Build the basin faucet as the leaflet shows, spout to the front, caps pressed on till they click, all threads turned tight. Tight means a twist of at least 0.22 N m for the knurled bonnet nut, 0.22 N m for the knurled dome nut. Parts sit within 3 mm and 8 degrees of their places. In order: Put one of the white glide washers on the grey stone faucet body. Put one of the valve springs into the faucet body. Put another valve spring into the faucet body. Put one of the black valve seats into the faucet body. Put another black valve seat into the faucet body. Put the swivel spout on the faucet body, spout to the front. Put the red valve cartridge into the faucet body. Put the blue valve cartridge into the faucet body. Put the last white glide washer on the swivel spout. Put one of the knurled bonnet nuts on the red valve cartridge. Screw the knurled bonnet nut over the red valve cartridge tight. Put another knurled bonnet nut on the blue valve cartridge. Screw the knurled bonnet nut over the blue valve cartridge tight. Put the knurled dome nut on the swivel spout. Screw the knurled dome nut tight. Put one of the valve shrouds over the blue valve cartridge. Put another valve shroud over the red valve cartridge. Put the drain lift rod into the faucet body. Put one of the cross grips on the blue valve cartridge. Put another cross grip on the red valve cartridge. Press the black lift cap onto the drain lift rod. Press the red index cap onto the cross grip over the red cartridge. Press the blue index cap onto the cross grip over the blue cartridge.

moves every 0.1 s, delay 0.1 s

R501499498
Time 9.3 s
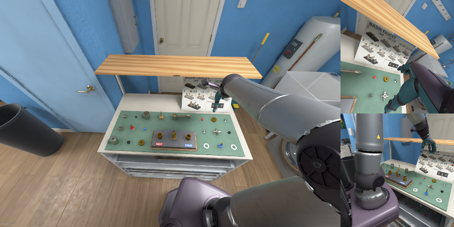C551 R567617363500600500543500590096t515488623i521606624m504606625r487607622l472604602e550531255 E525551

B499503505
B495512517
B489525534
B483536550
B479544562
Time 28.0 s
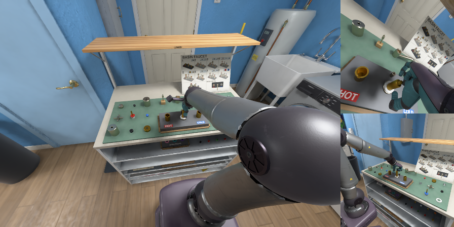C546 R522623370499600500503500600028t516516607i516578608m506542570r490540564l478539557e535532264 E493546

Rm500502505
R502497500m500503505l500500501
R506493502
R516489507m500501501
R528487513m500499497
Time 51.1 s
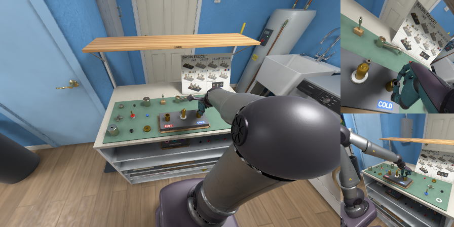C546 R547626373500600500508500600007t518530607i518561609m506545565r490542558l478541552e535532269 E493546

Rt501500500i500499500
Rt500498500i500502500
Rt499495501i499505500
Rt499491501i499511500m500499502r500500502l500500502
Rt499494500i498508499m500499505r500500503l501498503
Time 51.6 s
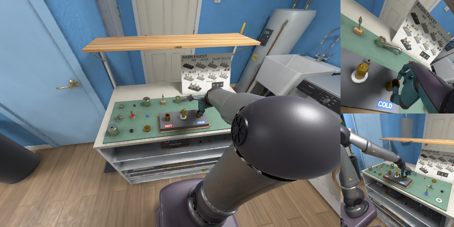C546 R547626373500600500508500600013t517527608i518565609m506545565r490542558l478541552e535532269 E493546

Rt500497499m500500506r500498506l500499503
Rm500500506l501498503
Rm500500504r500500502l501498503
Rm500499503r500500502l501499503
Rr500500502
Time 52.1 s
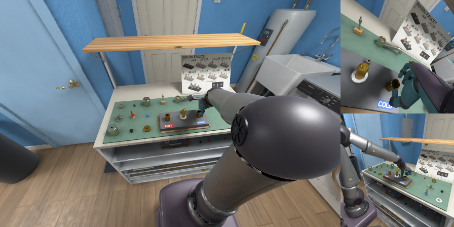C546 R547626373500600500508500600020t517522607i517571608m506544573r490541564l479538558e535532269 E493546

Rm500500501
R502497500l500500501
R506492501
R515488505501501500500
R526486510
R539487515500502500500
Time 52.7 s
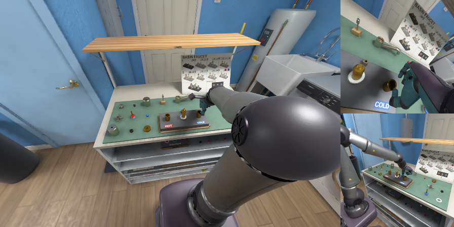C546 R550623374500600500508500600020t517522607i517571608m506544574r490541566l479539559e535532269 E493546

R550489519500503500500
R559492522500503500500
R563495523500503500500
R564499524500503500500
R564502524500503500500
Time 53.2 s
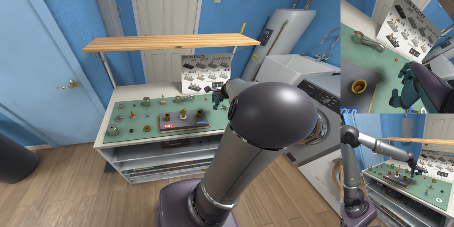C546 R571620382500600500512500599020t517522607i517571608m506544574r490541566l479539559e538533279 E493546

R564505524501504500500
R564507524
R563511523501503500500
R562514523500503499500
R561518523500504499500
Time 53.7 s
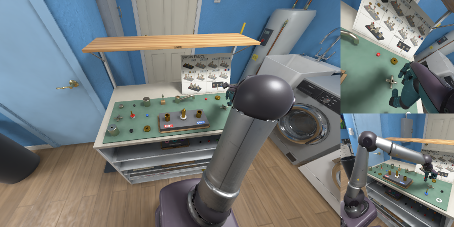C546 R597622392499600500516500599020t517522607i517571608m506544574r490541566l479539559e548539295 E493546

R559521522
R554525520501503500500
R545528516501503500500
R533527511
R520523506
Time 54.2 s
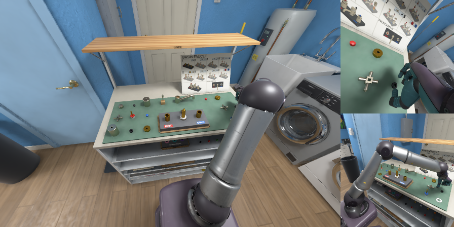C546 R620632401499600499521501598020t517522607i517571608m506544574r490541566l479539559e562550309 E493546

R509516503
R503509501
hold
hold
hold
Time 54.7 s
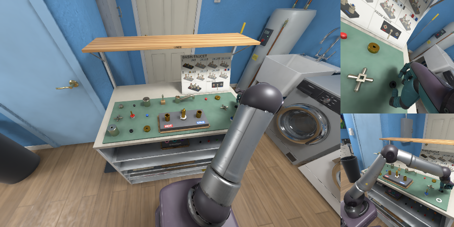C546 R623638402500600500521500598020t517522607i517571608m506544574r490541566l479539559e567555313 E493546

hold
R500499499
hold
R500503500
R500507501
R500510501
R500510500
R499509499
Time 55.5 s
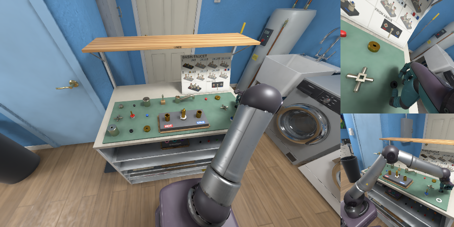C546 R624640403500600500521500598020t517522607i517571608m506544574r490541566l479539559e567556313 E493546

R499508499
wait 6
R499499499
hold
hold
Rt500506499i501495500
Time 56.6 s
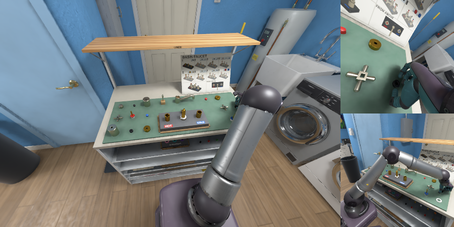C546 R624643403500600500521500598020t517522607i517571608m506544574r490541566l479539559e568556314 E493546

hold
R499498499i501495500
Ri500495500
Ri500495500
Rt500501500i500495500
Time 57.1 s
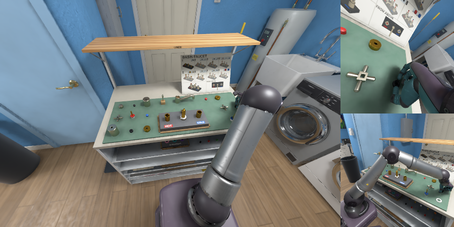C546 R623643403500600500521500598010t517528606i518564608m506544574r490541566l479539559e568556314 E493546

Rt500503500i500495500
Rt500504500i500495500
Rt500501500i500499499
Rt501503498i501496497m500500498r500500499l500501499
R499498499m500500497r500500497l501500497
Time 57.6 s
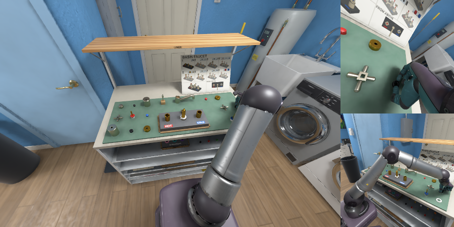C546 R623643403500600500521500598008t517529607i518561609m506544574r490541566l479539559e568556314 E493546

R499494499t500504498i501494497m500500497l501501497
R498488499m500500497r500500497
R497482498m500500497r500500497l500500498
R490475495499500500500m500500497l500500498
R480468491497500500500m500500497r500500497l500500498
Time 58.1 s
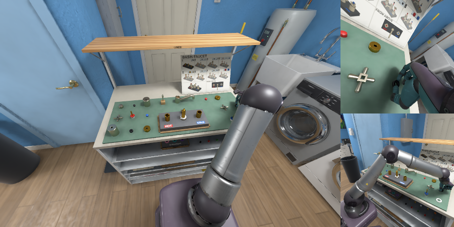C546 R623639403500600500521500598007t518530607i518562608m507544569r490541561l479539555e567555313 E493546

R467465486496499501500
R456465482494498501500i501494498m500500497r500501498l500501499
R448468479493498502500
R443472477492498501500
R441476476492498502500i501494497m500501499r500501499l500501499
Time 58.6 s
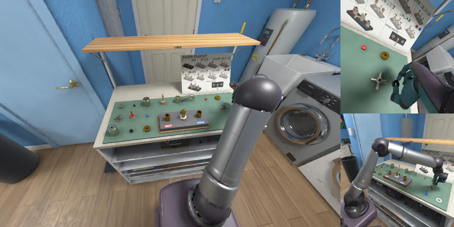C546 R607626397498600493519507598007t518530607i518562609m507544565r490541558l478540553e556547307 E493546

R439481475492498502500
R439484475492498502500
R438488474491498502500
R438490474491498501500
R437494474491498501500
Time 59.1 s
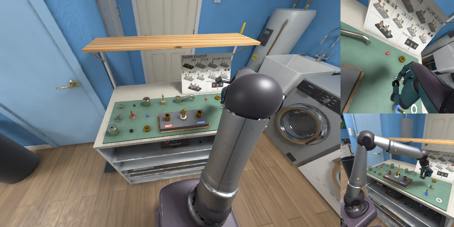C546 R582619386497598482517518597008t518530607i518562609m507545564r490542558l478541552e543538295 E493546

R437497475492498501500
R438501475492498502500
R442504476492498502500
R448507478493498501500
R459509482494499501500
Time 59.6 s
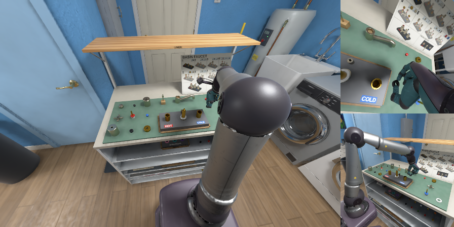C546 R557619376496596471514530595008t518530607i518562609m507545564r490542558l478541552e535534285 E493546

R471510488496499501500
R483509492
hold
hold
hold
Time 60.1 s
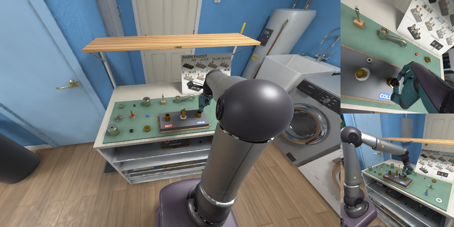C546 R547622372495594466512534593008t518530607i518562609m507545564r490542558l478541552e534534282 E493546

hold
hold
hold
R502500500
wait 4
R500501499
R500503499
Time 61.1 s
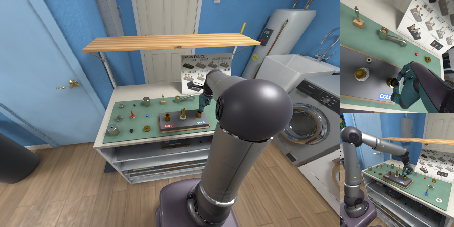C546 R547622372495594466512534593008t518530607i518562609m507545564r490542558l478541552e534534282 E493546

R500505499
R501505499
R501503500503500499500
R501502501506500499500
R501500500513500498500
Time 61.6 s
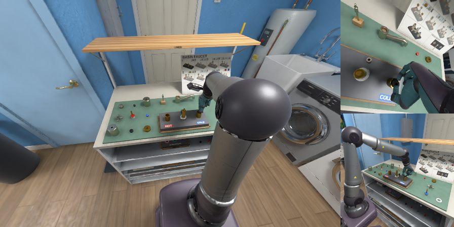C546 R548624372496595468512533594008t518530607i518562609m507545564r490542558l478541552e534534282 E493546

R500500498518500498500
R500501497521500497500
R500502496520500497500
R500503496516500498500
R500503497512500499500
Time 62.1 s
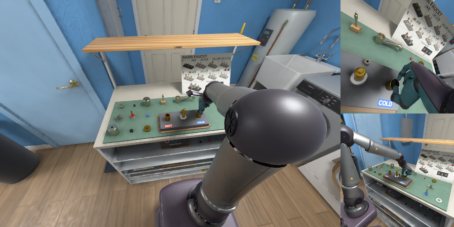C546 R548625373499600492513508599008t518530607i518561609m507545564r490542558l478541552e534532273 E493546

Rt498503498
R501501498
hold
R501500499501500500500
hold
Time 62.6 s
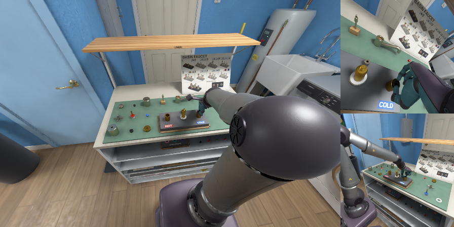C546 R548626373500600500513500599008t517530607i518562609m507545564r490542558l478541552e535532269 E493546

hold
hold
Rt500502499i501497499
Rt500501500i500499500
Rt500498500i500502500
Rt499495500i499505499
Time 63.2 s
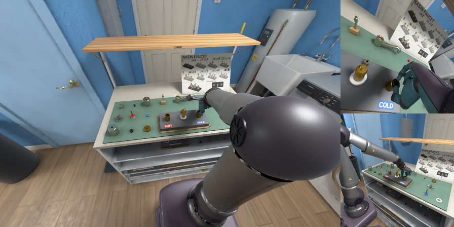C546 R548626373500600500513500599008t517530607i518562609m507545564r490542558l478541552e535532268 E493546

Rt499491500i498511499m500499502r500500502l500500502
Rt500494499i499508499m500499505r500500503l500499504
Rm500499507r500500504
Rm500500506r500500503l501498505
Rm500500505l501499503
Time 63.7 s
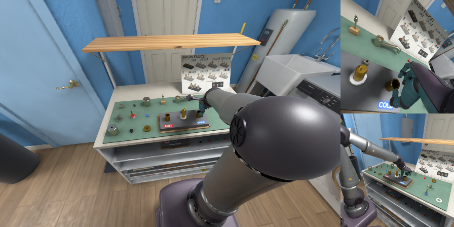C546 R548626373500600500513500599020t516522606i517571608m507543570r490542561l478540556e535532269 E493546

Rt500501500r500500502l501499503
hold
Rr500500502
R500496499r500499501
R498490499
R490482497500498500500r500499501
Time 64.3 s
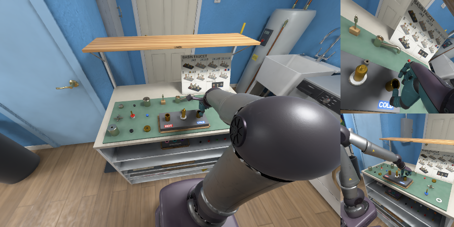C546 R548626373500600500513500599019t517523606i517571608m507543574r490542565l479539560e535532268 E493546

R478475494500496500500
R463473491500494500500r500499501
R450474488500492500500
R440481486500490500500
R434488485500489500500
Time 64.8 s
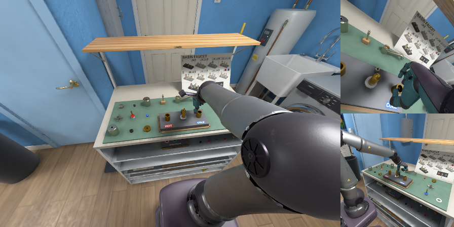C546 R535616370500600500506500600019t517523606i517571608m507543574r490540566l479539560e535532261 E493546

R432495484500488500500
R431501484499488500500
R431506484500488500500
R431509484500488501500
R432512484500488501500
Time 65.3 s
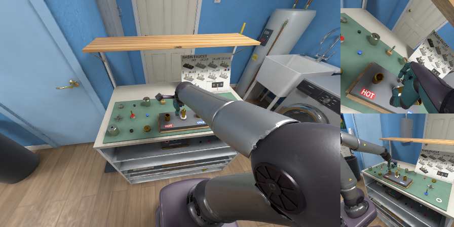C546 R507615364501600500489500599019t517523606i517571608m507543574r490540566l479539560e537532258 E493546

R432513484500488501500
R432514484500489500500
R432515484500489500500
R433516484500489501500
R433518484500488501500
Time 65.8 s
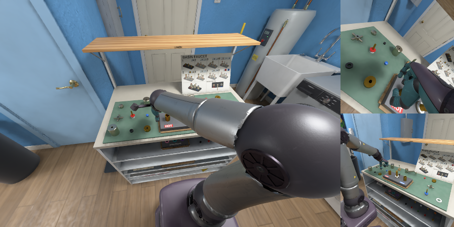C546 R478621358501600500473500596019t517523606i517571608m507543574r490540566l479539560e534532265 E493546

R434519484500488501500
R435521484500489500500
R440524486500490500500e469508527
R448526487500491501500
R461526490500493501500
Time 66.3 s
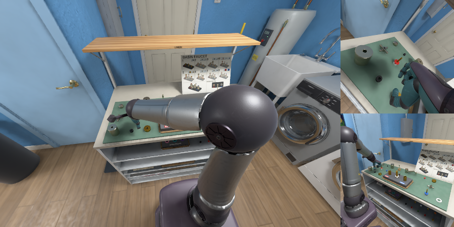C546 R452630352501600500459500591019t517523606i517571608m507543574r490540566l479539560e525533277 E493546

R475522493500495501500
R487516496
R495509498
hold
hold
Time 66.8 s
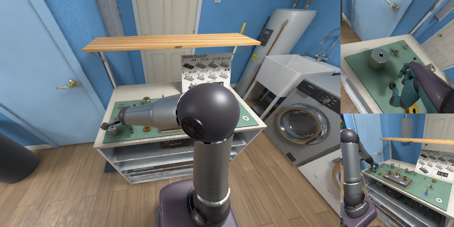C546 R443637350500600500454500589019t517523606i517571608m507543574r490540566l479539560e517536283 E493546

hold
R503503499
R504507499
R504510499
R503511500
R501510500
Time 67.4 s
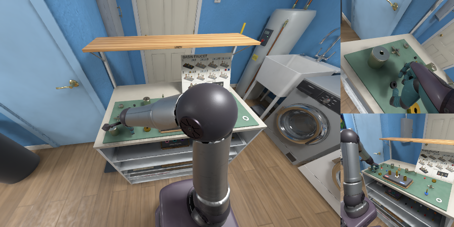C546 R443639350500600500454500589019t517523606i517571608m507543574r490540566l479539560e516536283 E493546

R501509500
hold
hold
hold
hold
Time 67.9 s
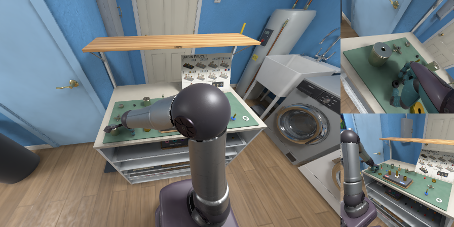C546 R444643350500600500454500589019t517523606i517571608m507543574r490540566l479539560e515537284 E493546

Rt501505500i501495500
hold
R501499499i501495500
Ri500495500
Rt500501500i500495500
Rt500501500i500495500
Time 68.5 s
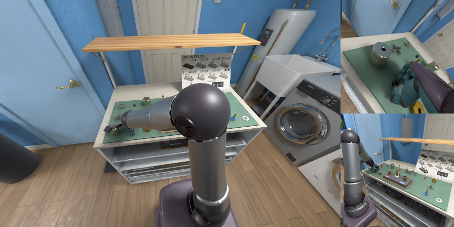C546 R444643350500600500454500589010t518528606i518564608m507543574r490540566l479539560e515537284 E493546

Rt500503500i501495500
Rt500504500i501495500
Rt500500499i500499499
Rt500503498i500497498m500500498r500500498l500501498
R501498499m500500497r500500497l500500497
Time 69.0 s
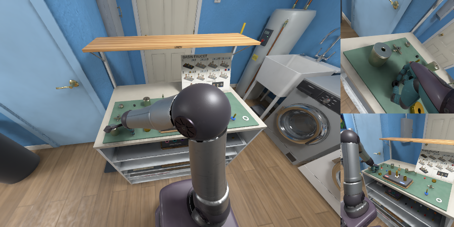C546 R444643350500600500454500589008t517529607i518561608m507543574r490540566l479539560e515537284 E493546

R501494499t501504498i501496498m500500497
R502488499t500503498i501495498m500500497r500500497l501500497
R504482500m500500497r500500497
R510475502499501499500m500500497l501501498
R518469505497501499500m500500497r500500497l500501498
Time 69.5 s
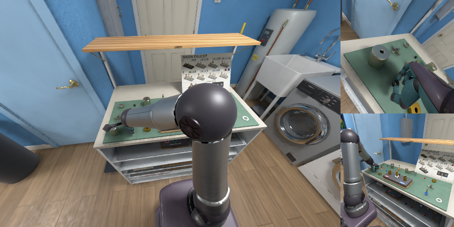C546 R444639350500600500454500589007t518530607i518562608m507544569r491540561l479539555e516536283 E493546

R529464509495501498500
R540463512493501497500m500500497r499501498l500501498
R550465515492502496500
R555470516491502495500
R559475518490503495500m500501499r500502499
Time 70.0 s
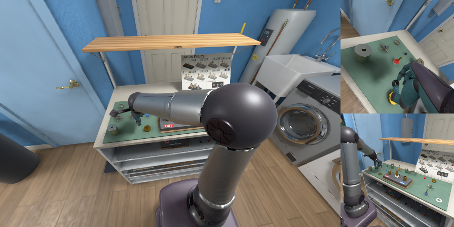C546 R458625355504600492456509589007t518530607i518562608m507544565r490541558l479541553e526533279 E493546

R561481518489502495500
R563487519489503495500
R564493519489502495500
R560498518490502495500
R554503516491502496500
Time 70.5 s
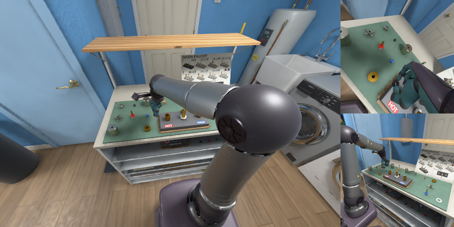C546 R483619362510597477460525588007t518530607i518562608m507544564r490543557l479541552e532533277 E493546

R542506512493502497500
R530509509495502498500
R518508505
hold
R504502500500500499500
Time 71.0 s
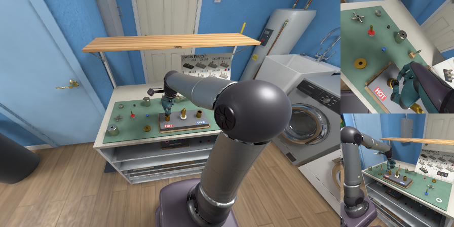C546 R497622366513594468463534587007t518530607i518562608m507544564r490543557l479541552e533534281 E493546

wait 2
R501499499
hold
R502501498
R502503498
R502504498
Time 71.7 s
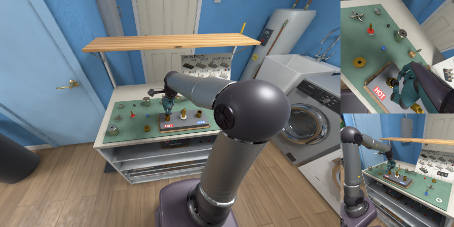C546 R498622366513594468464534587007t518530607i518562608m507544564r490543557l479541552e533534281 E493546

R502504499
R501503501503500501500
R500502502506500503500
R500501501512500506500
R501500498517500508500
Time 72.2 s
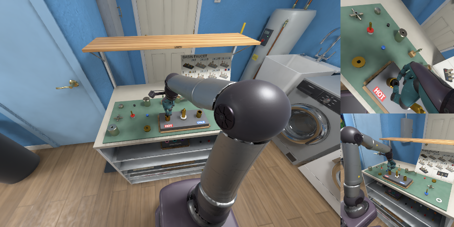C546 R498624366512595471463532587007t518530607i518562608m507544564r490543557l479541552e533534281 E493546

R502500496519500508500
R502501496518500508500
R502503496515500506500
R503504497512500505500
hold
